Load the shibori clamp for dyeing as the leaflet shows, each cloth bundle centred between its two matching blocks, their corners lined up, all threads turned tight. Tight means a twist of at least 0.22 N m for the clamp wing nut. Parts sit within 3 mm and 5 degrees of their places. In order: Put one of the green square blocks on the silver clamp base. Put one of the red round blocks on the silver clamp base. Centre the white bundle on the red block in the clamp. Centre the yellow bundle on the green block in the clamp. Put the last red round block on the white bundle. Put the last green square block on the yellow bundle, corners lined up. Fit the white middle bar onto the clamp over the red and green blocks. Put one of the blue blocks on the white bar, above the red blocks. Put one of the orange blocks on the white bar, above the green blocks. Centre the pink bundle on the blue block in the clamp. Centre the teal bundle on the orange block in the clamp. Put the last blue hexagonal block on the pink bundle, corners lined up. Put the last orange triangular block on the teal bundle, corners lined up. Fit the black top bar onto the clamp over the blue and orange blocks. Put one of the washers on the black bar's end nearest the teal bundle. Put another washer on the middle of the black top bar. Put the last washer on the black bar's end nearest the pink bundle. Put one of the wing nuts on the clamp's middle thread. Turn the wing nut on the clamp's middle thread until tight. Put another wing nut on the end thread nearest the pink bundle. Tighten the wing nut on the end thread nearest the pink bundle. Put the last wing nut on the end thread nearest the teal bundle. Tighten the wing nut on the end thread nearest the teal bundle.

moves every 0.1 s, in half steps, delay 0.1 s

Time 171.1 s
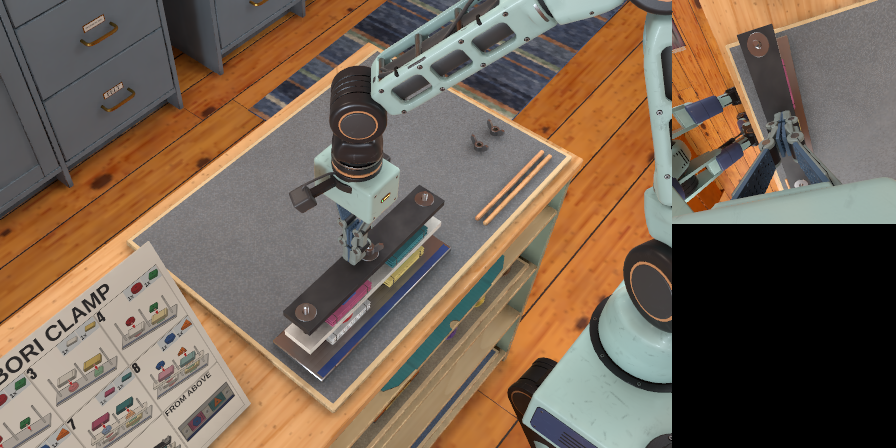C552 R509728417501600500424501565000e579605411

R556500552
R561500512
R551500473
R545500453
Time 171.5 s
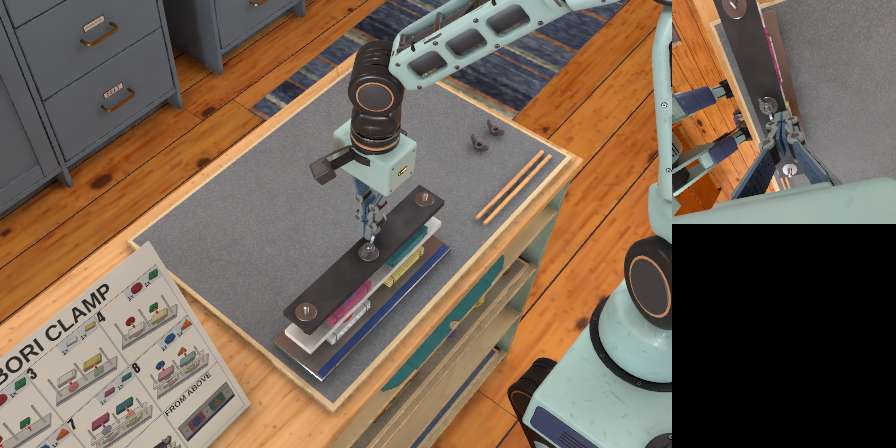C552 R517728426500600499424500566000e585604411

R519500441
R472500431
R442502448
R439500488
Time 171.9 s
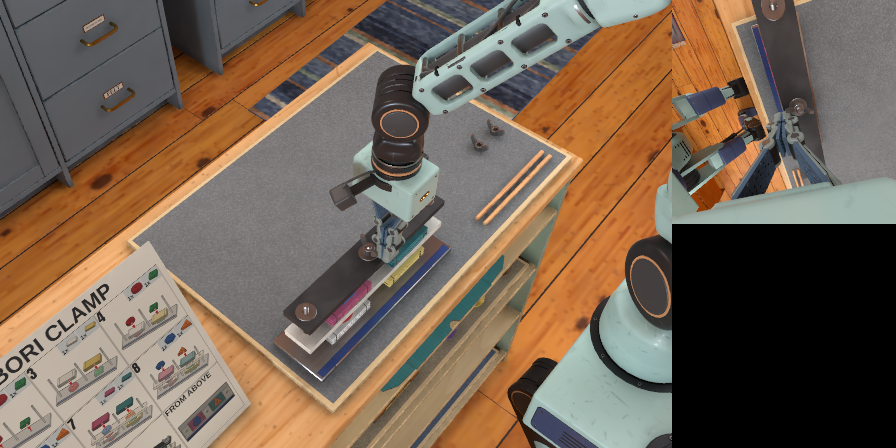C552 R520728415500600500425500566000e586600404

R448500529e470526545
R454500549e475526549
R480500561e496516536
R529502567
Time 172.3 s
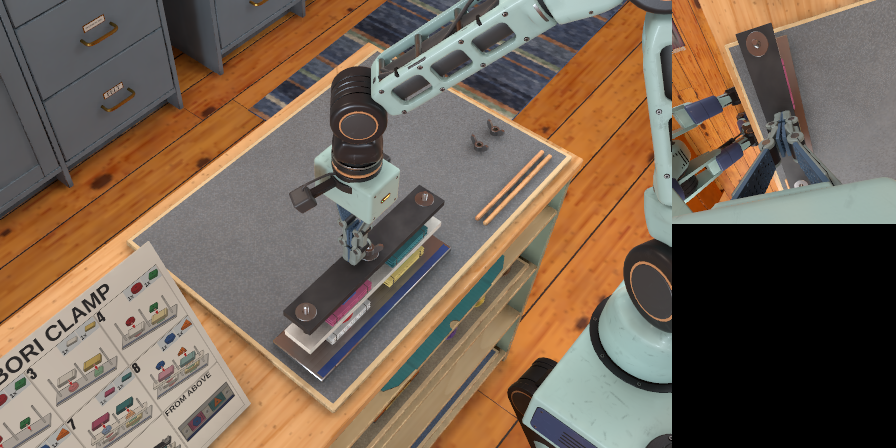C552 R509728417501600500424501566000e579605412

R556500550
R559500513
R551502473
R546502451
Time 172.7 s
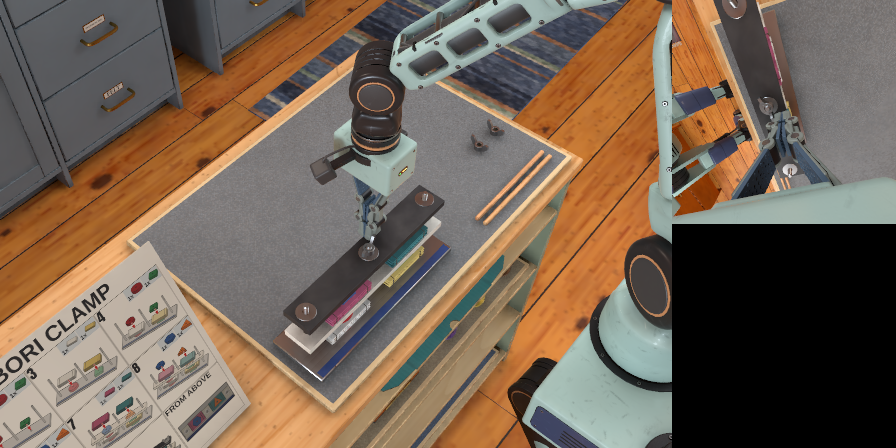C552 R517728426500600499424500566000e585604412

R522500440
R474500432
R442502450
R437500488
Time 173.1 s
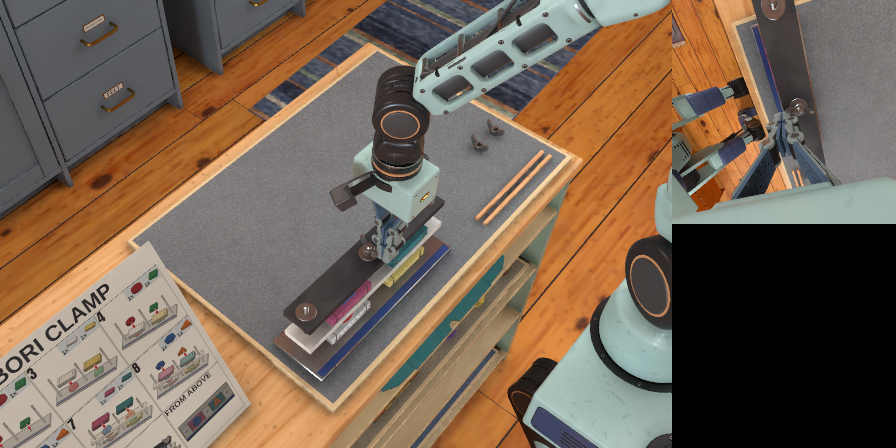C552 R520728415500600500425500566000e586601404

R449500527
R454502549
R481502559
R532500563
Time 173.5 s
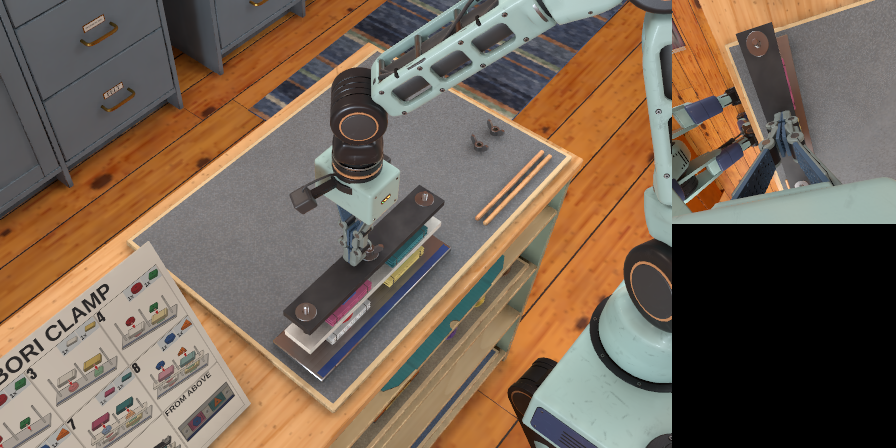C552 R509728417501600500424501566000e578605412

R550492550
R532480526
R512478489
R505482456
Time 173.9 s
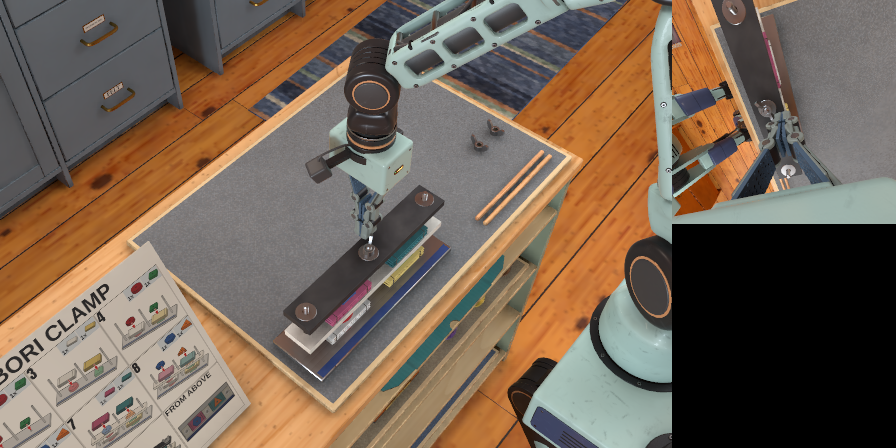C552 R514726427500600499424500566000e584604412

R507488448
R503496474
R502500494
hold
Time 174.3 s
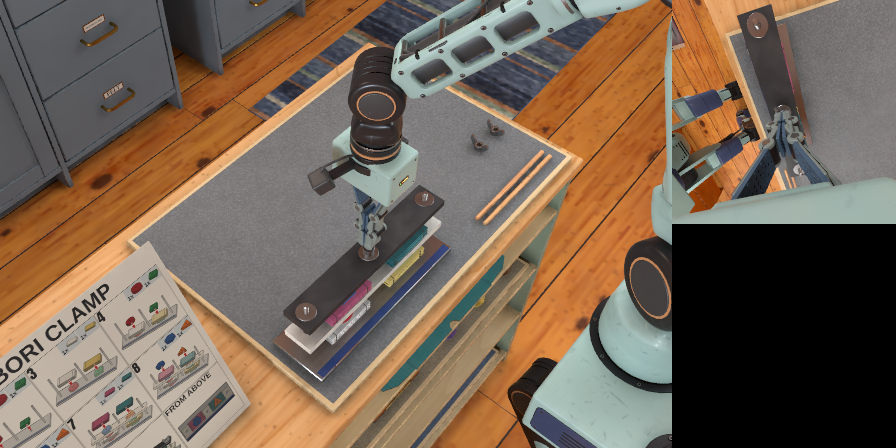C552 R515724420500600500424500565000e585602407

hold
R500500500500500500534
hold
hold
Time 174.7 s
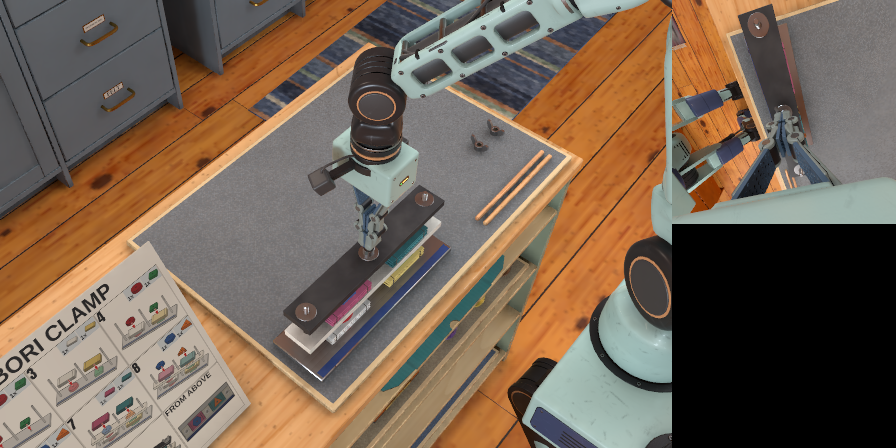C552 R515724419500600500424500565000e585602407

hold
hold
hold
R500506500
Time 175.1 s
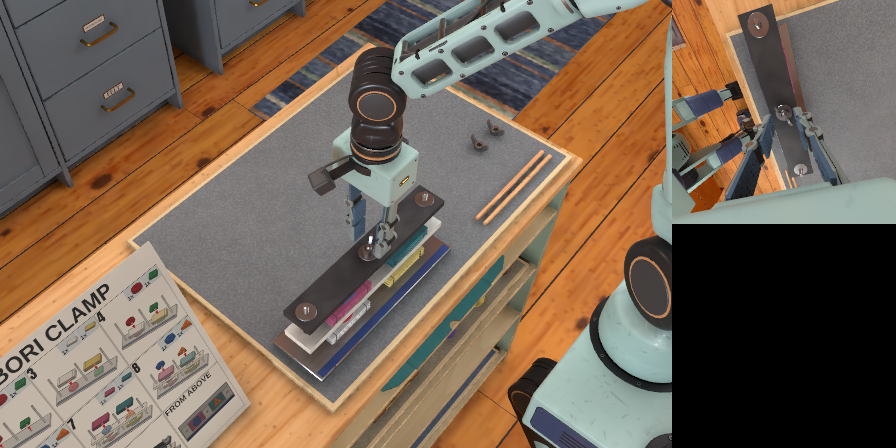C552 R515724419500600500424500565034e585602407

R498516499
R500522500
R500522500
R500516500
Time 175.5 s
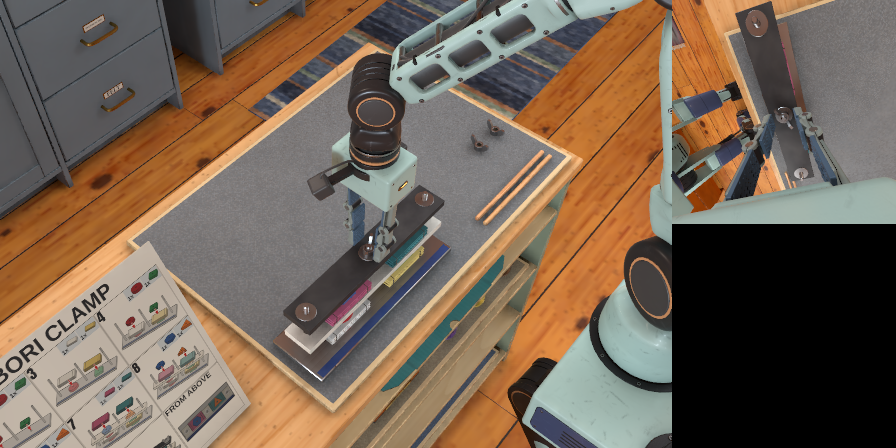C552 R515727419500600500424500565034e584603408

hold
hold
hold
R500500500500500500466
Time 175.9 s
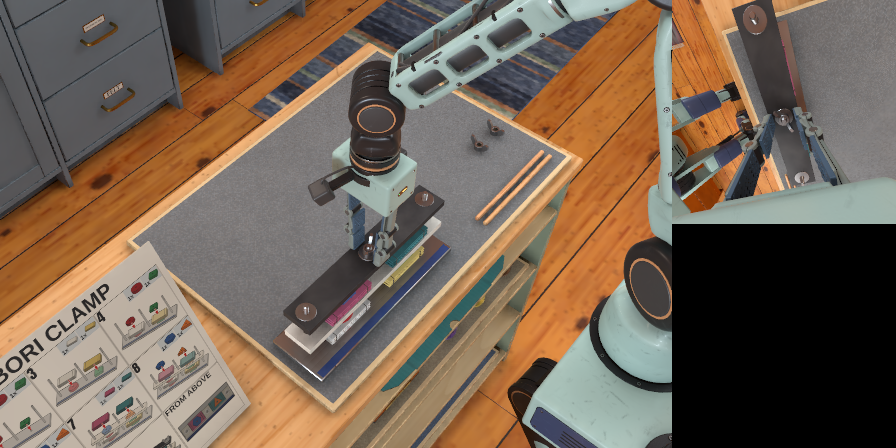C552 R515729419500600500424500565034e583603409

hold
hold
hold
hold
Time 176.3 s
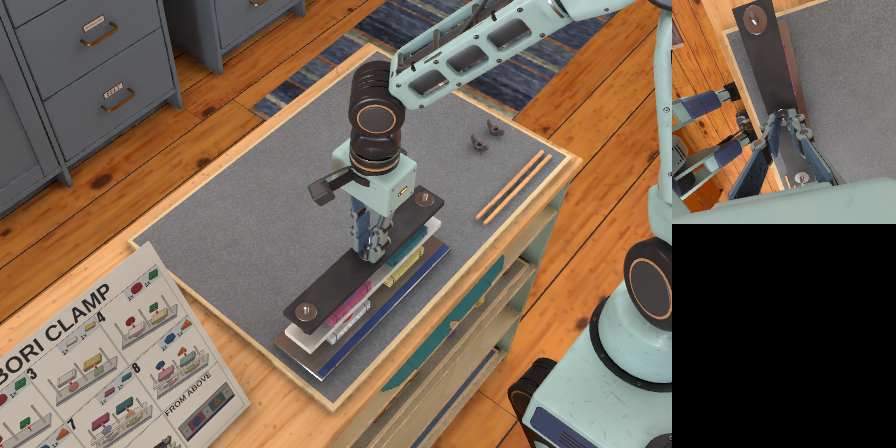C552 R515729419500600500424500565015e583603409

hold
R500500500500522500500e502500501
R500500500500560500500
R500500500500584500500
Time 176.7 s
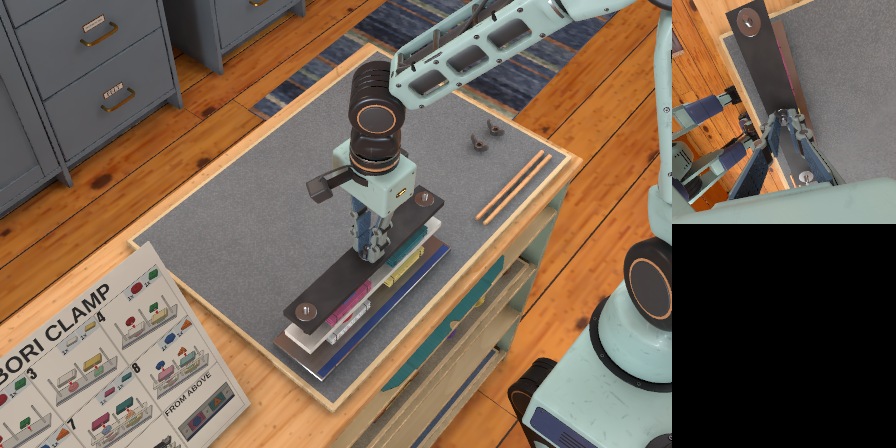C552 R515729419500600500433500574015e583603410

R500500500500594500500
R500500500500594500500
R500498500500594500500
R500498500500596500500
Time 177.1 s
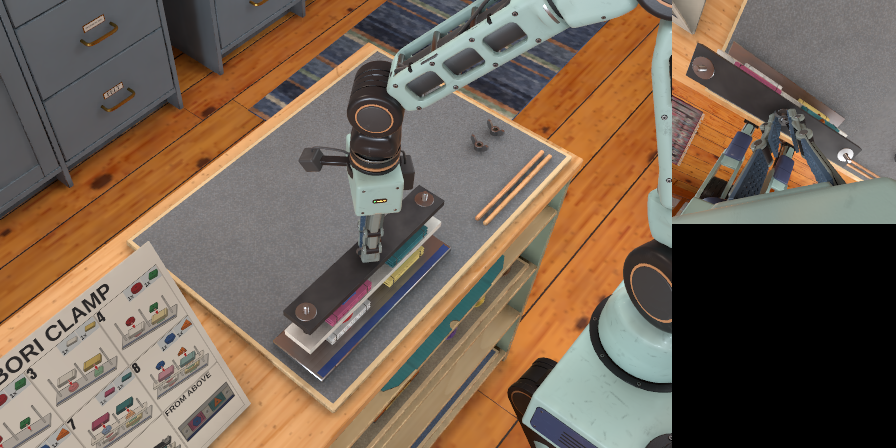C552 R515729419500600500495500600015e581602405

R500498500500596500500
R500498500500596500500
R500498500500596500500
R500498500500576500500
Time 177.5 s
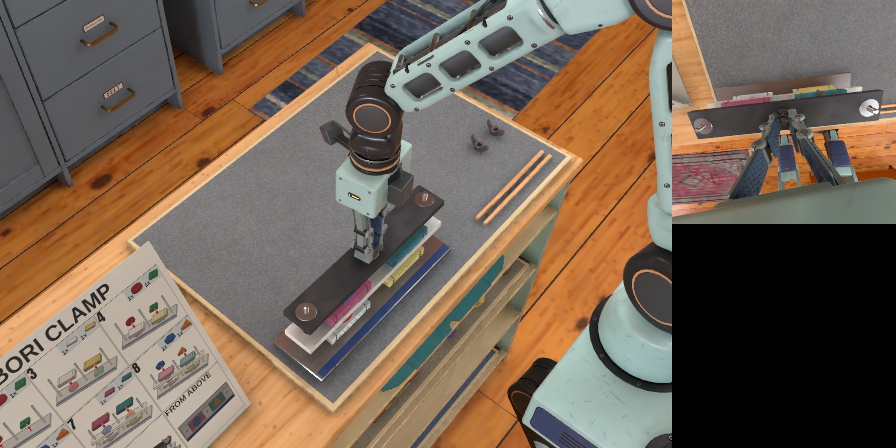C552 R515729419500600500560500580016e579601401

R500498500500540500500
hold
hold
hold
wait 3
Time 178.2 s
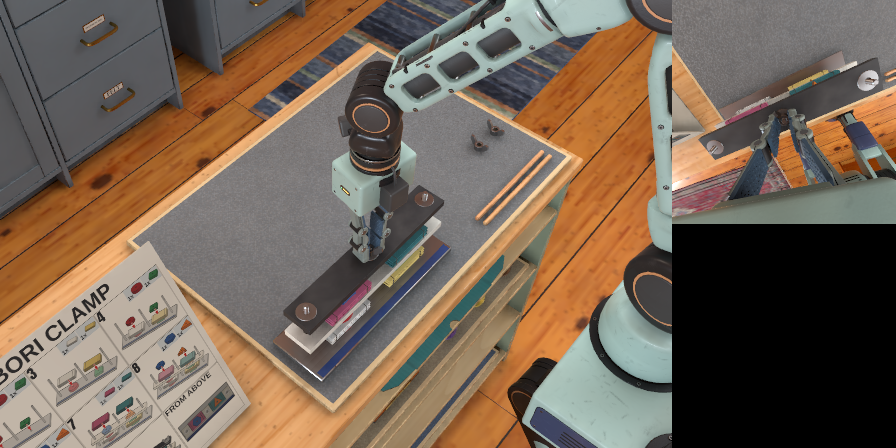C552 R515729419500600500577500563016e579601399

R500496500
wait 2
R500496500500526500500
R500496500500544500500
R500496500500534500500
hold
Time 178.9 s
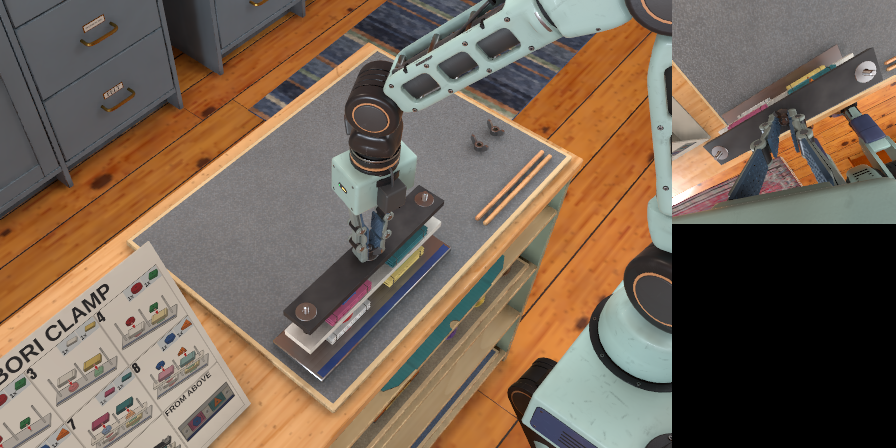C552 R515729419500600500585500552016e578601399

R500496500500508500500
hold
R500496500500506500514
hold
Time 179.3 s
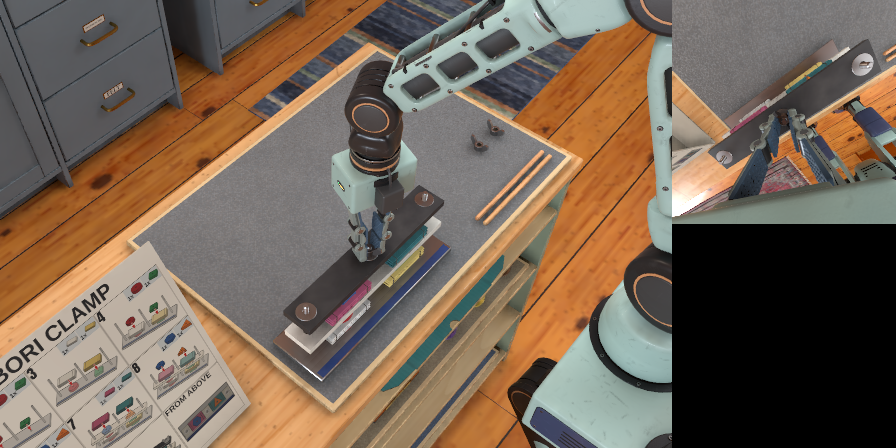C552 R515729419500600500588500548016e578601398

hold
R500500500500504500500
R500498500
R500472500
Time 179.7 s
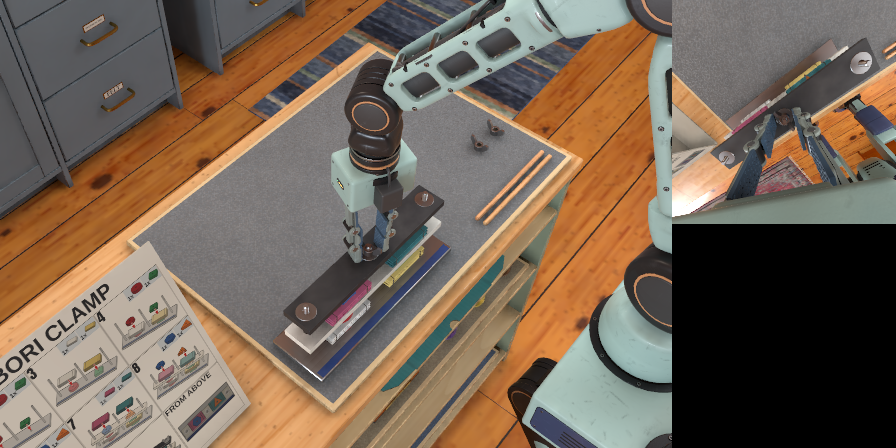C552 R515728419500600500589500546030e578601398

R503444503
R515426519500498500500
R529422542
R544446569500496500500
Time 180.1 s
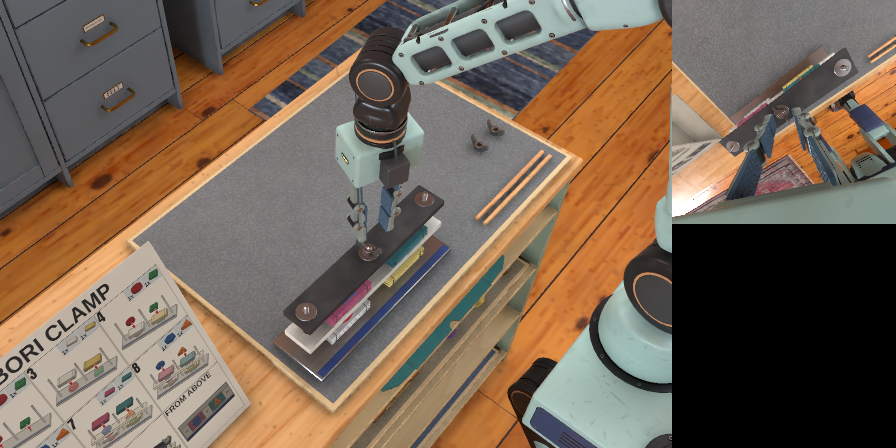C552 R517716422500600500589500546030e584598393

R556478585501494498500
R562500595499492498500
R563510593499492498500
R561514593501494498500
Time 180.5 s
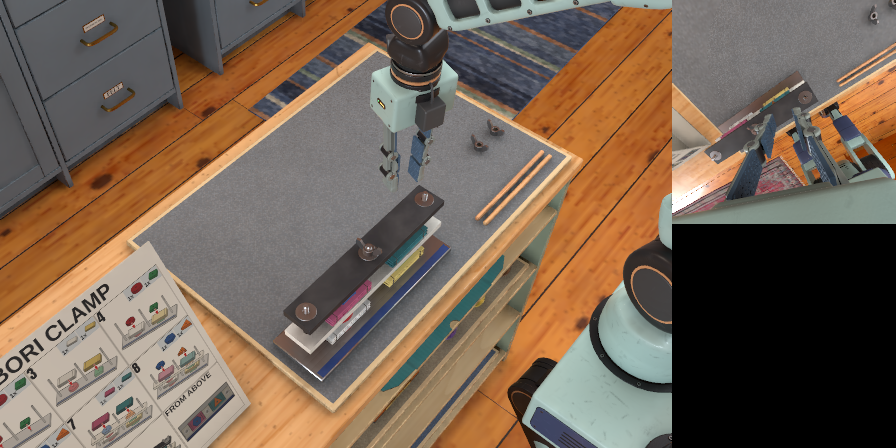C552 R529711440500600499586500550030e589597393

R562514595502494501500
R563514593502492501500e511510543
R564512594502492499500
R561512593502494499500
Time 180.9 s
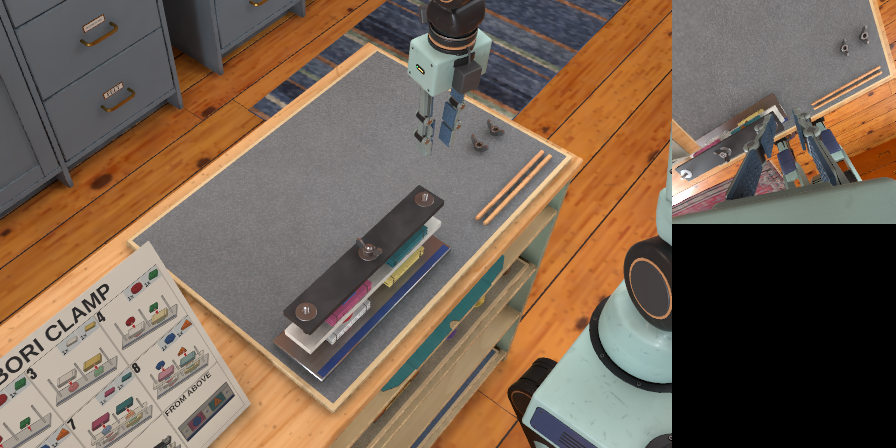C552 R543714461500600499584501555030e591599401

R563514593502494501500
R561514593500494500500
R561514593501492498500
R559526590502492499500
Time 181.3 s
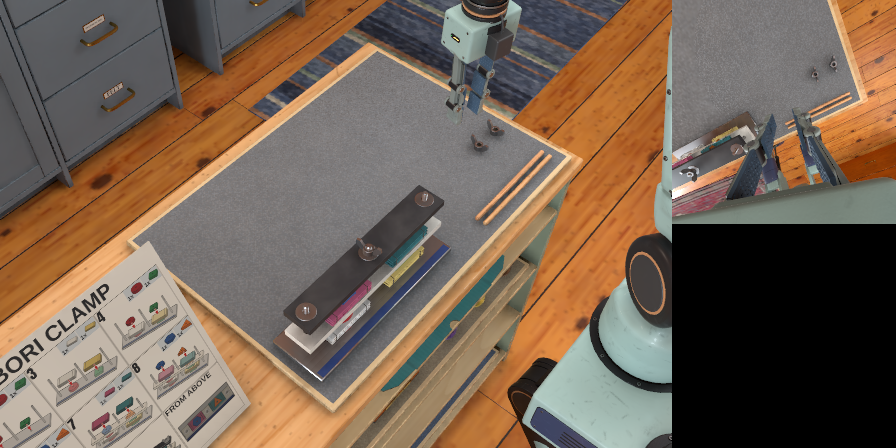C552 R556717481500600499581501559030e592603413

R556542581502494501500
R545566567502496501500
R532584549
R517596528502498499500
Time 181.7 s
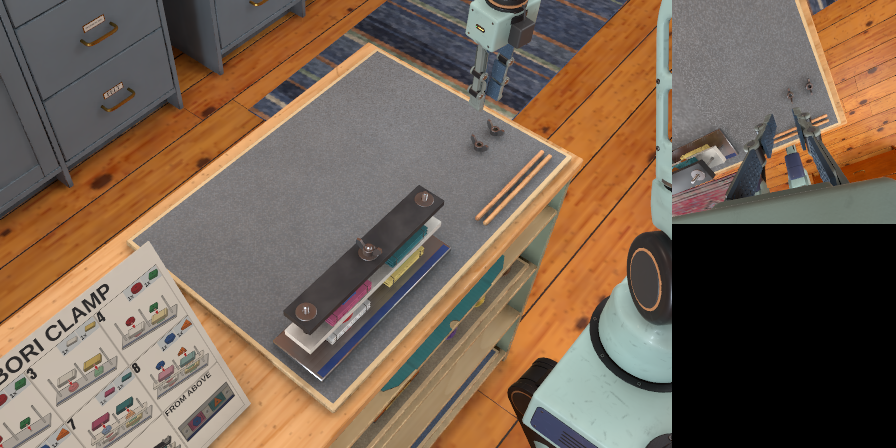C552 R567728497500600498578501562030e594610427

R507600510e498540549
R499588502
R498568499
R498536499
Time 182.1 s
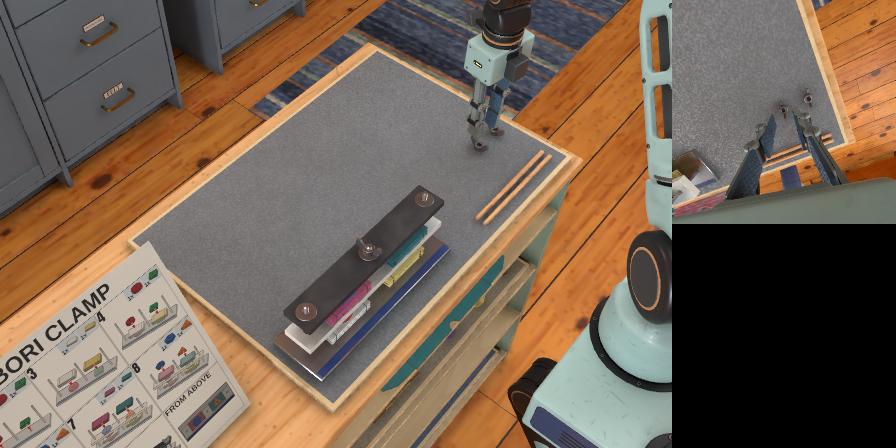C552 R569748500500600499578500563030e594619438

hold
hold
R499514498
R499530498
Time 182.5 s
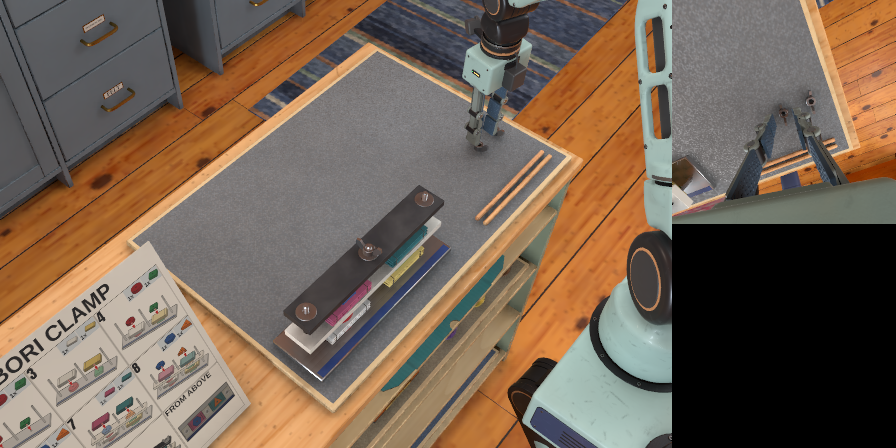C552 R569751499500600500578500563030e593621440

R501534498
R500530500
R500518500
hold
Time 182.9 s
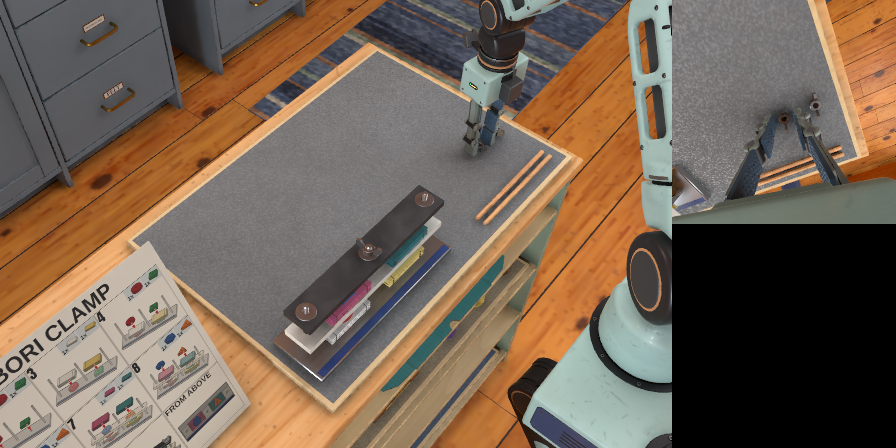C552 R569758499500600499578500563030e592624443

hold
hold
R500500500500500500470
hold
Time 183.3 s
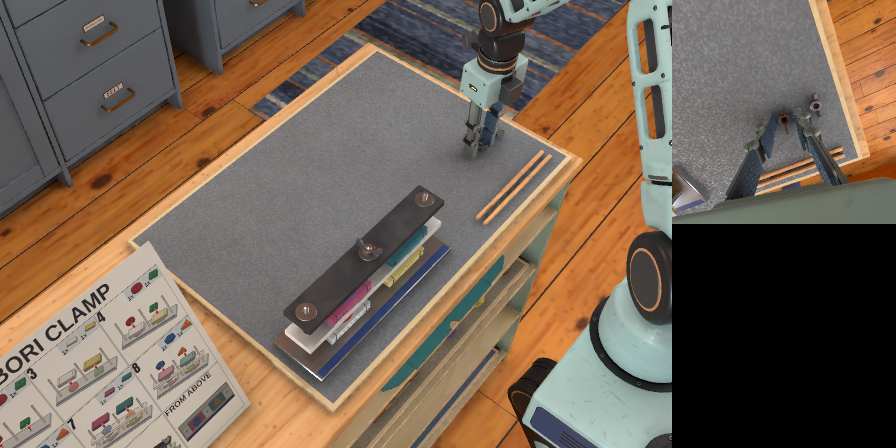C552 R569758499500600499578500563030e592625443

hold
hold
R500496500
R500472500
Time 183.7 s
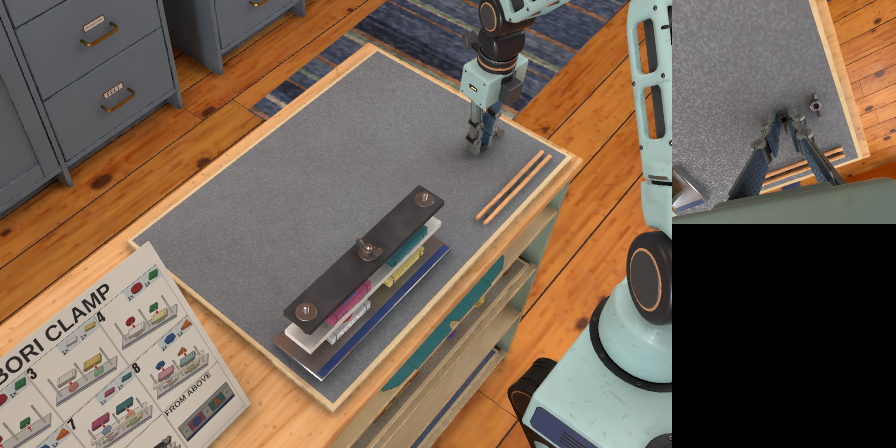C552 R569758499500600499578500563016e592625443

R500442500
R500414500
R499398498
R494392492500494500500
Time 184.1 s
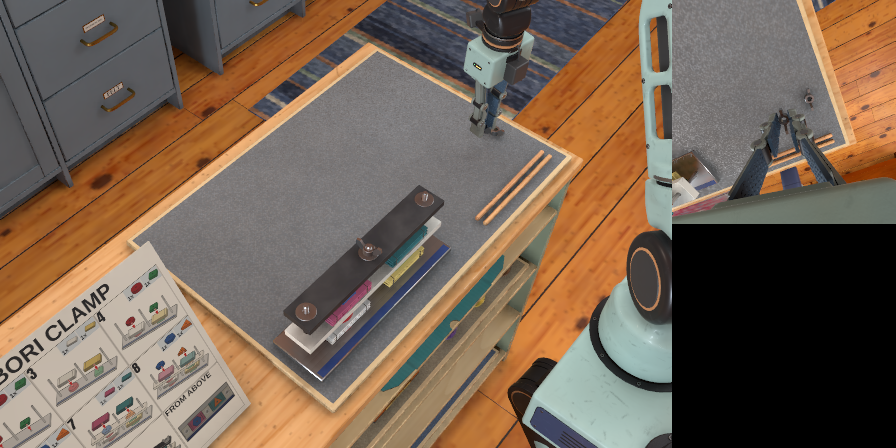C552 R569744499500600500578500563016e594619437

R487396482500488500500
R472410461498476499500
R457426440498464499500
R445450424498454499500
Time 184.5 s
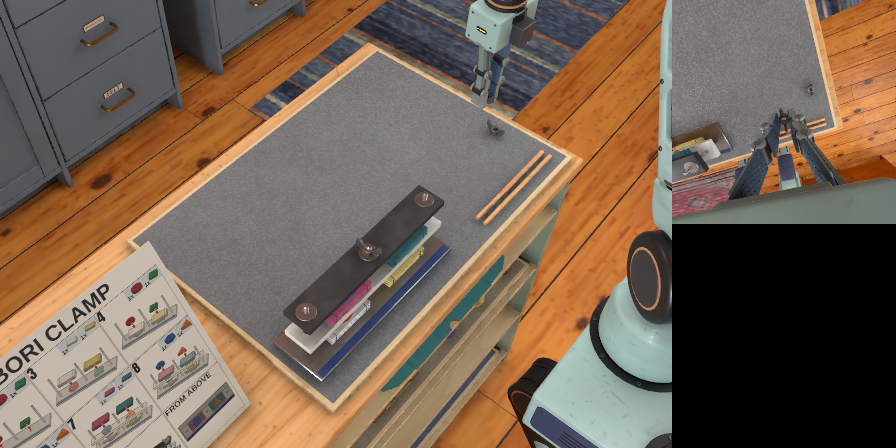C552 R564723493500600500568500573016e595609425

R439472416498448499500
R436486413498444499500
R436490411498444499500
R436490411500444500500
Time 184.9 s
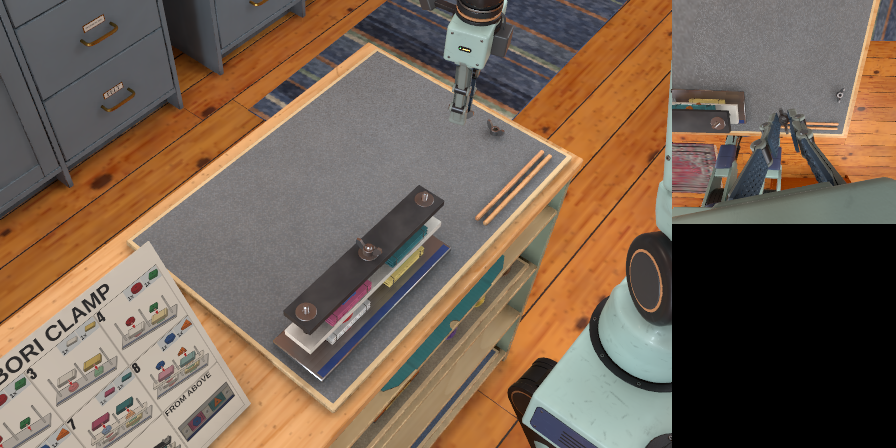C552 R551717474501600500535500594016e594603413

R436490411499446502500
R436490411498446501500
R434492410498444499500
R434492410498444499500
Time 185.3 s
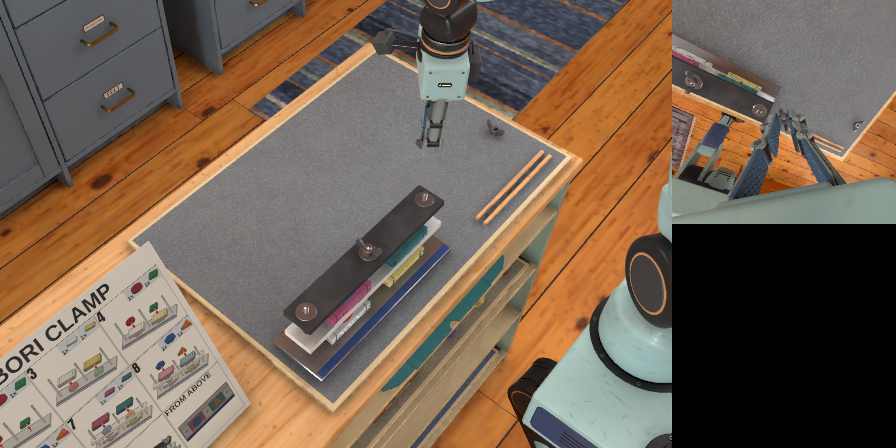C552 R537714455500600501493500600016e592599404

R436490411498446499500
R436490411498446501500e493498488
R435490408499444502500e492500493
R436490411500444500500e485502496
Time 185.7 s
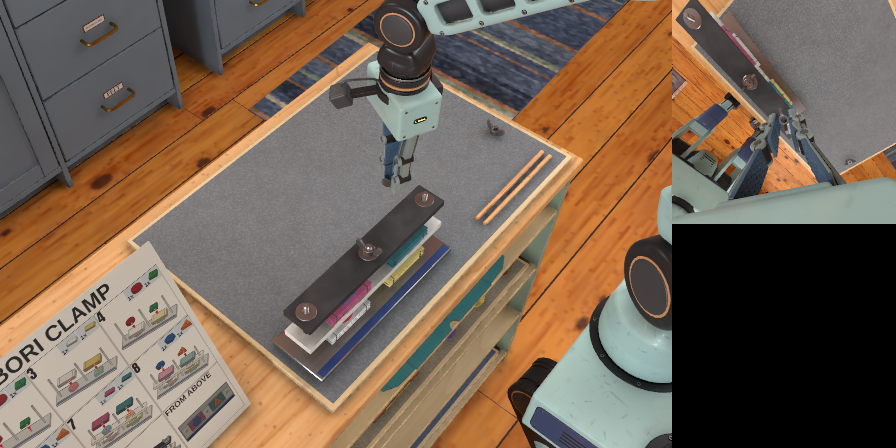C552 R523712436501600500453500588016e590598399

R434490410498444499500
R435490408498444501500
R435492408498444501500
R436496411500446500500
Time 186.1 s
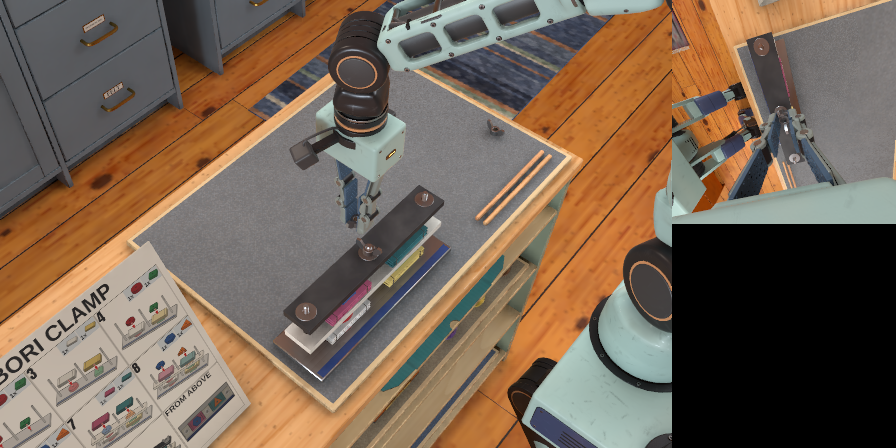C552 R509710416501600501421500561016e586599399

R434502412500446500500
R442524421499450502500
R453546432498458501500
R470558460498476501500
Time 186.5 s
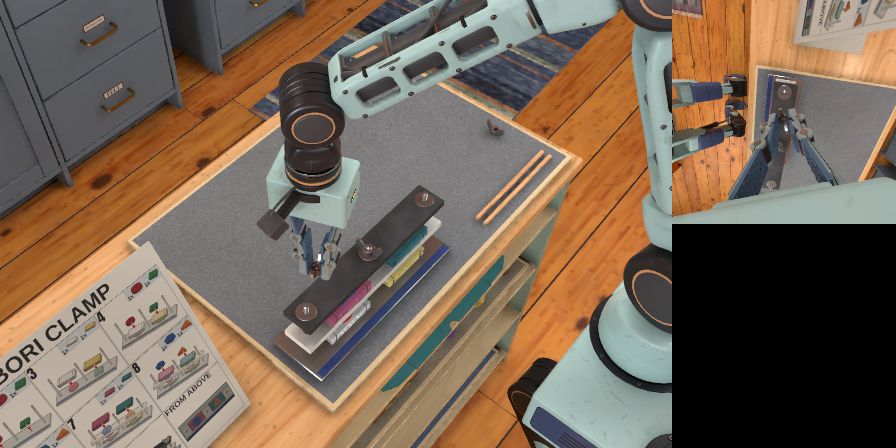C552 R496713398501600501404501526016e575603403

R488558484499490502500
R499536498
R502512501
hold
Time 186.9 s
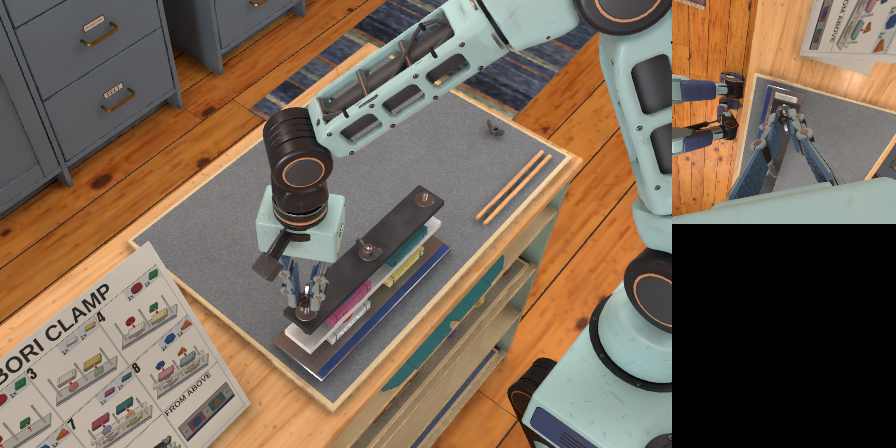C552 R493723394500600500402500519016e567607406

hold
hold
R500498500
R500504500
R498514499
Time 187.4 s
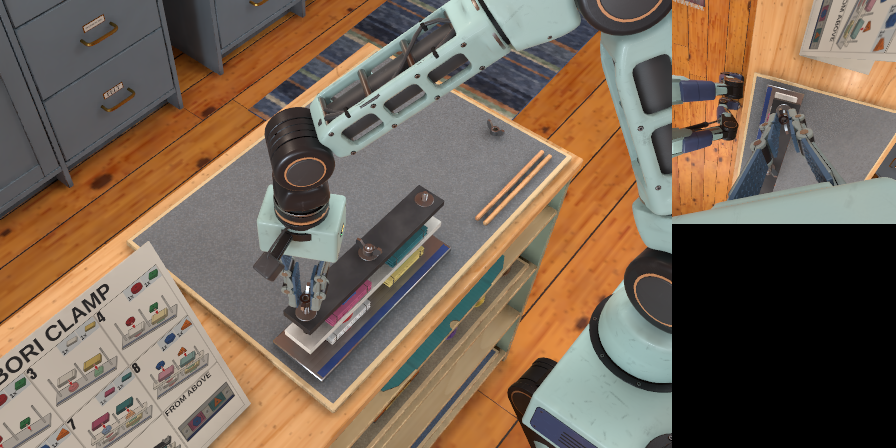C552 R493723394500600500402500519016e567607406

R498522499
R500524500
R500518500
hold
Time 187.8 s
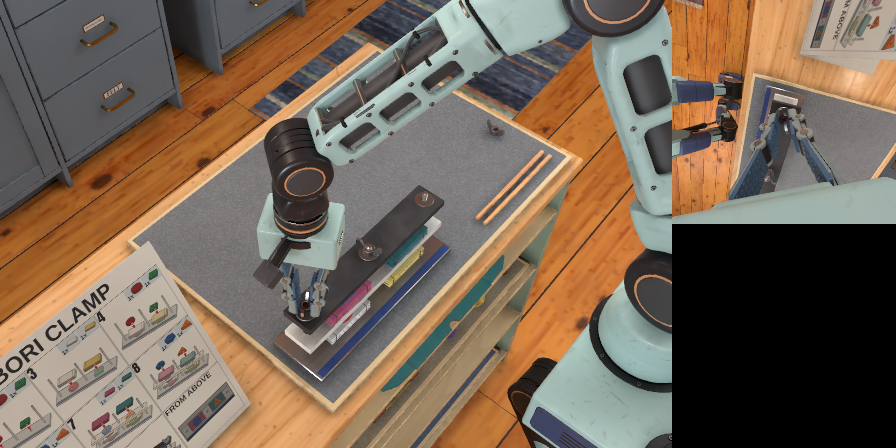C552 R493727394500600500402500519016e565609407

hold
R500504500500500500510
R500504500500500500508
hold
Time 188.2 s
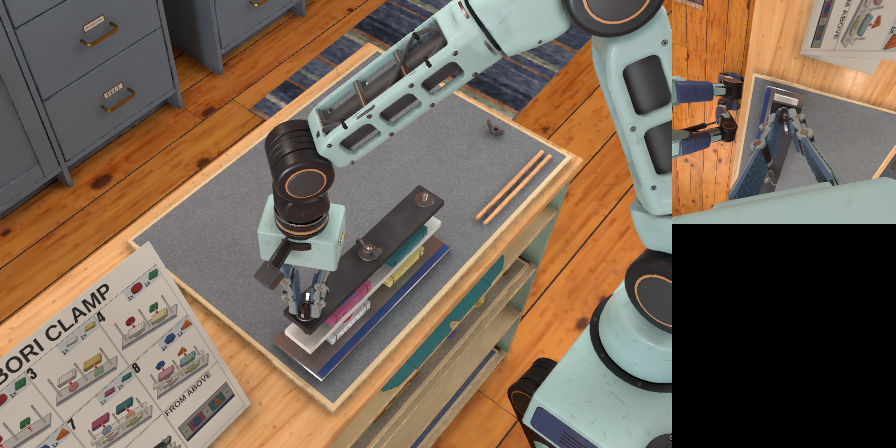C552 R493728394500600500402500519019e565609407

hold
R502496509
R503494524
R508492538
